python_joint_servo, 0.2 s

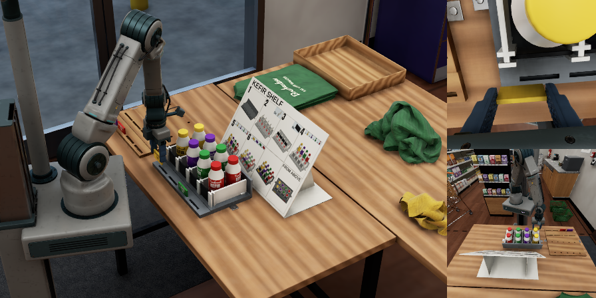R joints -37 37 20 126 -33 22 64, 291 323 51, 0 0 -100, 35 -94 0, 55. Torso joints 566. Base. Camera 150 -1624 1438, 15 80 -58, 98 -19 0
arm.servo_j([-0.644, 0.638, 0.354, 2.204, -0.569, 0.386, 1.110])
arm.gripper.move(0.055)
torso.move(0.566)
base.move(0.000, 0.000, 0.000)

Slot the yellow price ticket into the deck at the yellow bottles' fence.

arm.servo_j([-0.625, 0.655, 0.308, 2.238, -0.604, 0.329, 1.092])
arm.gripper.move(0.049)
